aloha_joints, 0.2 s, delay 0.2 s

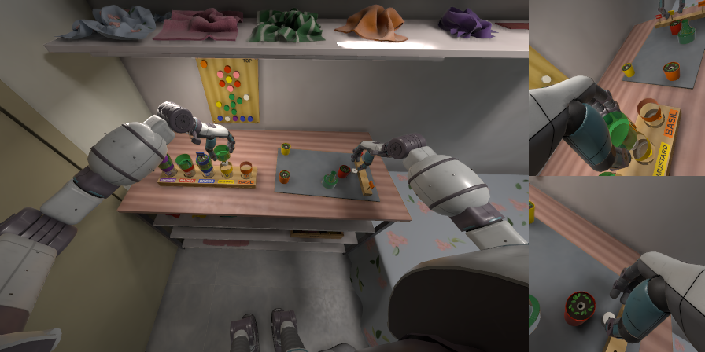R joints 13 54 -3 95 49 -56 16, 628 -559 87, 0 7 -100, 99 -12 0, 37, tips 21 29 153, 34 86 155, 9 87 154. L joints 59 39 -53 99 65 -65 -7, 696 91 190, -1 1 -100, -60 80 1, 57, tips 21 -19 153, 34 -96 155, 9 -96 155. Torso joints 554. Base. Head -8 53. Camera 122 -11 746, 60 -9 -80, -15 -99 0
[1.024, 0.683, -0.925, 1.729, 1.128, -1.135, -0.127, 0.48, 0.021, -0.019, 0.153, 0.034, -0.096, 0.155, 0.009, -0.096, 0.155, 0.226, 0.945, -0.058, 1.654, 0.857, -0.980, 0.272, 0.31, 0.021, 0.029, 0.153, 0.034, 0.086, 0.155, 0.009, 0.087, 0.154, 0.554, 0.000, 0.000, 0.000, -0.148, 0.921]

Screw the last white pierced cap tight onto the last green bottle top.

[1.025, 0.682, -0.926, 1.730, 1.120, -1.136, -0.125, 0.35, 0.023, -0.039, 0.150, 0.033, -0.086, 0.154, 0.009, -0.086, 0.153, 0.243, 0.948, -0.093, 1.639, 0.799, -0.974, 0.248, 0.31, 0.021, 0.029, 0.153, 0.034, 0.086, 0.155, 0.009, 0.087, 0.154, 0.554, 0.000, 0.000, 0.000, -0.147, 0.921]
